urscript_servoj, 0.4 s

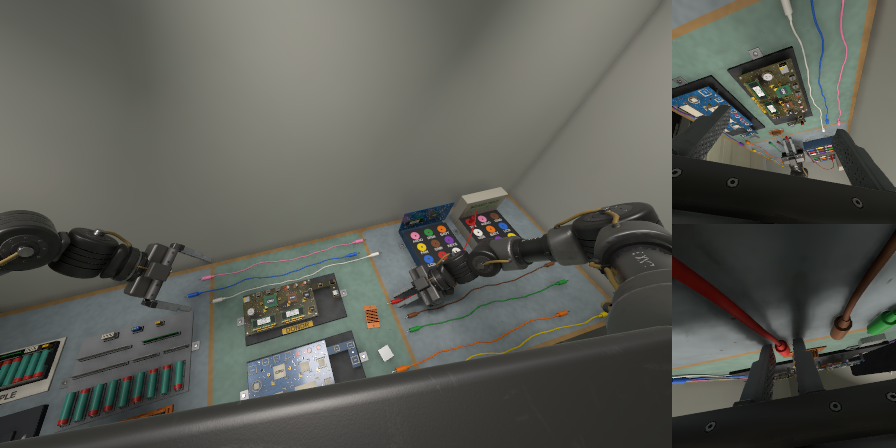R joints 59 50 -122 87 -10 28 -151, 367 -246 15, -10 76 -64, -99 -13 0, 21. L joints 74 66 -94 114 -50 11 20, 420 290 204, 0 -57 -82, 90 -35 24, 110. Torso joints 879. Base. Head -9 53. Camera 123 -11 767, 60 -9 -80, -15 -99 0
servoj([1.0248, 0.8698, -2.1293, 1.5234, -0.1676, 0.4832, -2.6319]) # right
rq_move(207) # right
servoj([1.2834, 1.1558, -1.6474, 1.9853, -0.8693, 0.1934, 0.3507]) # left
rq_move(0) # left
set_torso([0.879])
set_base([0.000, 0.000, 0.0000])
set_head([-0.1484, 0.9214])

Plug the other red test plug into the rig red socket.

rq_move(255) # right
set_base([0.000, 0.000, -0.0002])
